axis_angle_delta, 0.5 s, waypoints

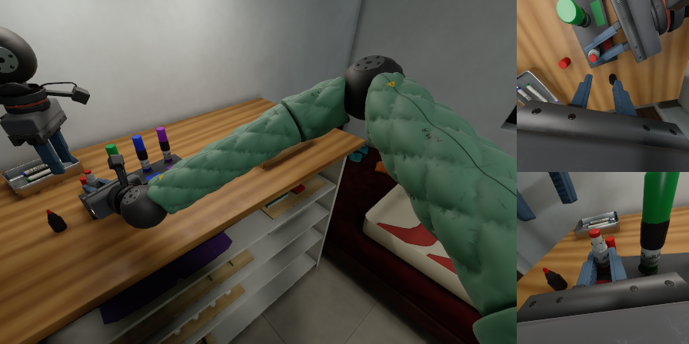R 608 399 57, 52 83 -17, 85 -53 0, 20. L 577 416 148, 0 0 -100, -97 -23 0, 36. Base. Camera 147 5 437, 80 -1 -59, -1 -100 0

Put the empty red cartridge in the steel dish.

right position: -0.1 0.0 0.1; rotation: -0.89 -0.05 -0.45 0.6; gripper: 0.1
left position: 2.8 -1.9 -4.2; rotation: 0.00 0.03 1.00 1.2
base: 0.0 0.0 0.0
